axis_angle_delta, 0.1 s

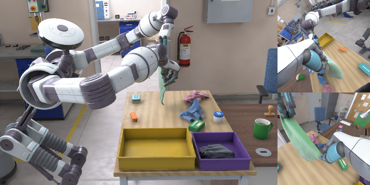R 745 -22 247, -14 37 -92, 94 34 -1, 0, tips 22 48 154, 33 63 155, 7 57 153. L 736 181 367, 0 0 -100, 19 98 0, 0, tips 24 -45 154, 32 -63 155, 6 -60 154. Base. Camera 621 -1490 757, -3 93 -37, 100 2 -3

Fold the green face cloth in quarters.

right position: -0.2 -0.3 1.7; rotation: -0.87 -0.31 -0.39 7.2; thumb: 0.2 3.0 -1.2; index: -0.5 -2.1 -1.0; middle: 0.0 -0.6 -0.4
left position: 0.1 0.7 -0.9; rotation: 0.00 0.00 1.00 3.1; gripper: 0.1; thumb: 0.1 -3.2 -1.3; index: -0.4 2.2 -1.0; middle: 0.0 0.8 -0.5
base: 0.0 0.0 0.0
